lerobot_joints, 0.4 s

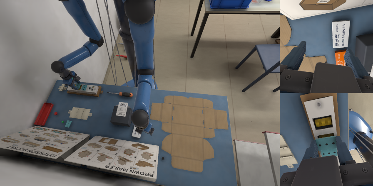R joints 5 -14 120 0 -106 64, 344 -237 79, 0 0 -100, -93 -36 0, 45. L joints 25 -1 113 0 -112 -25, 388 360 107, 0 0 -100, 0 -100 0, 94. Torso joints 744. Base. Camera 504 496 921, -34 -30 -89, -50 86 -10
{"right_j1.pos": 4.6, "right_j2.pos": -13.8, "right_j3.pos": 120.4, "right_j4.pos": 0.0, "right_j5.pos": -106.5, "right_j6.pos": 64.4, "right_grip.pos": 48, "left_j1.pos": 25.1, "left_j2.pos": -0.9, "left_j3.pos": 113.0, "left_j4.pos": 0.0, "left_j5.pos": -112.1, "left_j6.pos": -25.1, "left_grip.pos": 100, "t1.pos": 744.2, "forward.pos": 0.0, "left.pos": 0.0, "turn_left.pos": 0.0}

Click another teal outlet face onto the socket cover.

{"right_j1.pos": 4.6, "right_j2.pos": -13.9, "right_j3.pos": 119.4, "right_j4.pos": 0.0, "right_j5.pos": -105.4, "right_j6.pos": 64.9, "right_grip.pos": 37, "left_j1.pos": 25.1, "left_j2.pos": -0.9, "left_j3.pos": 113.0, "left_j4.pos": 0.0, "left_j5.pos": -112.1, "left_j6.pos": -25.1, "left_grip.pos": 100, "t1.pos": 744.1, "forward.pos": 0.0, "left.pos": 0.0, "turn_left.pos": 0.0}
